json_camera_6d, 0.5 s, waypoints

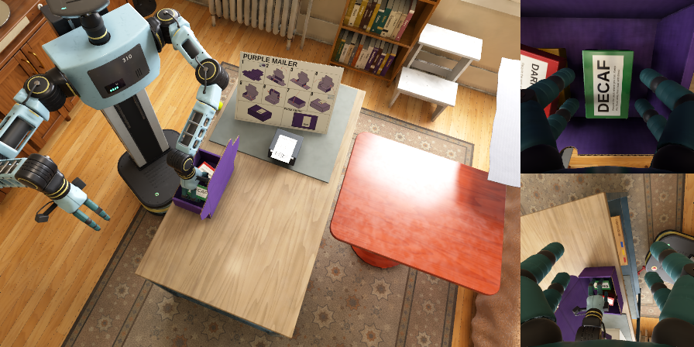R -493 118 991, 17 55 82, -81 -39 43, 86, tips 19 -51 131, 19 51 131, -19 51 131, -19 -51 131. L -242 63 1335, 12 48 87, -35 84 -42, 64, tips 19 40 131, 19 -40 131, -19 -40 131, -19 40 131. Base. Camera 2094, 5 -43 -90
{"right": {"position": [-0.493, 0.118, 0.991], "rotation": [-0.555, 0.738, -0.383, -0.815, -0.390, 0.429], "gripper": 0.086, "thumb": [0.019, -0.051, 0.131], "index": [0.019, 0.051, 0.131], "middle": [-0.019, 0.051, 0.131], "ring": [-0.019, -0.051, 0.131]}, "left": {"position": [-0.242, 0.063, 1.335], "rotation": [0.929, 0.257, -0.267, -0.352, 0.838, -0.418], "gripper": 0.064, "thumb": [0.019, 0.040, 0.131], "index": [0.019, -0.040, 0.131], "middle": [-0.019, -0.040, 0.131], "ring": [-0.019, 0.040, 0.131]}, "base": [0.000, 0.000, 0.000]}

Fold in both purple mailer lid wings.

{"right": {"position": [-0.493, 0.117, 0.991], "rotation": [-0.556, 0.738, -0.384, -0.815, -0.391, 0.428], "gripper": 0.086, "thumb": [0.019, -0.052, 0.131], "index": [0.019, 0.051, 0.131], "middle": [-0.019, 0.051, 0.131], "ring": [-0.019, -0.051, 0.131]}, "left": {"position": [-0.248, -0.082, 1.214], "rotation": [0.927, 0.263, -0.267, -0.356, 0.838, -0.413], "gripper": 0.065, "thumb": [0.019, 0.041, 0.131], "index": [0.019, -0.041, 0.131], "middle": [-0.019, -0.040, 0.131], "ring": [-0.019, 0.041, 0.131]}, "base": [0.000, 0.000, 0.000]}
